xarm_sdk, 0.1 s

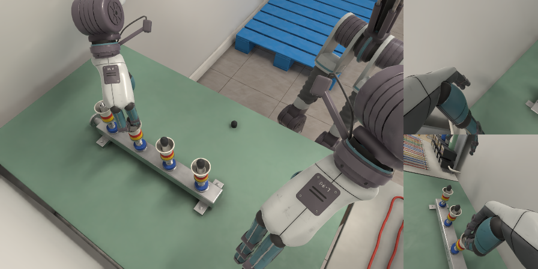R 754 -198 191, -1 -1 -100, 54 84 -1, 8, tips 22 42 153, 34 68 154, 8 72 154. L 729 242 323, 0 0 -100, -100 0 0, 119, tips 21 13 152, 30 -130 154, 6 -130 154. Base. Camera 900 271 794, -35 -43 -83, -77 64 -2
right.set_servo_cartesian([754.4, -198.5, 190.7, -179.4, -0.1, 147.4])
right.set_gripper_position(59)
right.move_thumb(22.1, 41.6, 152.9)
right.move_index(33.8, 68.0, 154.2)
right.move_middle(8.4, 72.5, 153.5)
left.set_servo_cartesian([728.7, 242.1, 323.3, -180.0, 0.0, -90.0])
left.set_gripper_position(850)
left.move_thumb(21.4, 13.5, 151.9)
left.move_index(30.0, -129.6, 153.6)
left.move_middle(5.8, -130.1, 154.5)
base.move(0.0, 0.0, 0.0)

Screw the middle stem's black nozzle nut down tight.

right.set_servo_cartesian([756.7, -199.0, 190.9, -180.0, 0.3, 134.4])
right.set_gripper_position(0)
right.move_thumb(22.0, 55.9, 148.9)
right.move_index(31.8, 62.0, 152.2)
right.move_middle(8.1, 67.7, 151.4)
left.set_servo_cartesian([729.4, 241.9, 322.6, -180.0, 0.0, -90.0])
base.move(0.0, -0.1, 0.0)
